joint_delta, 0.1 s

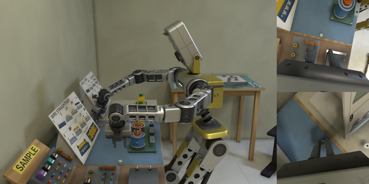R joints 86 30 -105 63 -111 68 80, 629 -279 25, 33 -27 -91, -63 -77 0, 16. L joints 90 57 -86 60 -67 97 -94, 501 380 147, -7 -41 -91, -99 17 0, 35. Torso joints 363. Base. Camera 555 1540 733, -12 -95 -28, -99 13 -2

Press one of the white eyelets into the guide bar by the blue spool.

R500500500500500500500493 B500500500
